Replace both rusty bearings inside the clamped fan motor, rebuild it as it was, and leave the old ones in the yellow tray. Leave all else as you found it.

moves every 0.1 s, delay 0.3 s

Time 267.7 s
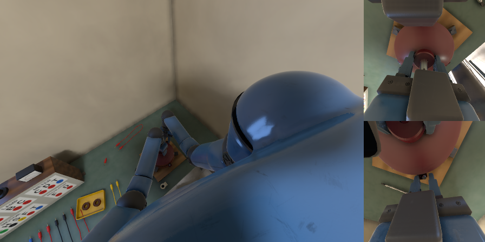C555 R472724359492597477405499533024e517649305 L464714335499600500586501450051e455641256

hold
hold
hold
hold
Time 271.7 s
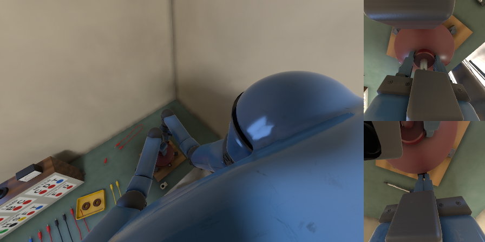C555 R472720359492597478406499533005e517649304 L464714335499600500586501450051e455641257

hold
hold
hold
hold
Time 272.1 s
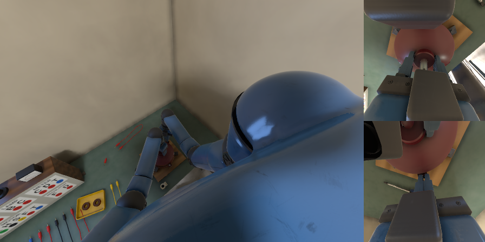C555 R472720359492597478406499533005e517649304 L464714335499600500586501450051e455641256

R500499500500500500519
hold
hold
hold
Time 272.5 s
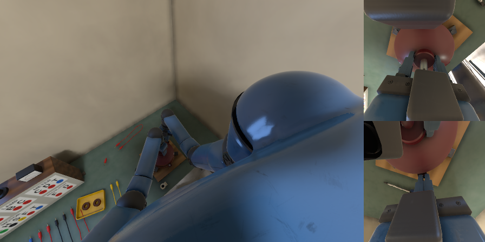C555 R472720359492597478406499533005e517649304 L464714335499600500586501450051e455641256

hold
hold
hold
hold
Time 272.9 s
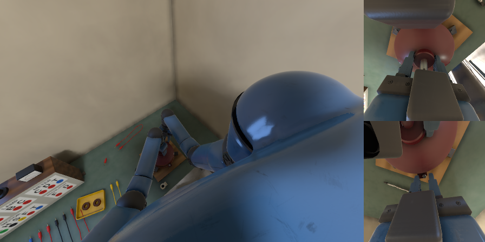C555 R472720359492597478406499533024e517649304 L464714335499600500586501450051e455641256

hold
hold
hold
hold
